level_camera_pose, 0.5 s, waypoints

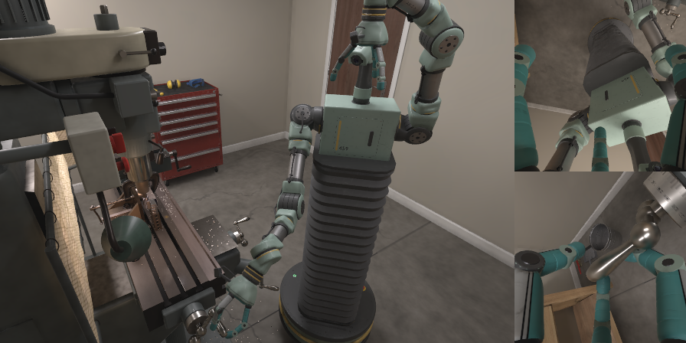R -105 806 528, -56 57 -60, 40 82 41, 44, tips 0 -28 146, 23 20 147, -25 19 147. L 303 204 894, 0 100 0, -97 0 22, 142, tips 0 82 147, 71 -41 147, -71 -41 147. Camera 1750, 0 50 87, 100 0 0
R474702382444557440540582541044t500500500i500500500m500500500 L576551474500600500403500522142t500500500i500500500m500500500

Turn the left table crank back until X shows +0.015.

R467697378447564444544577546027i502487499m503486498
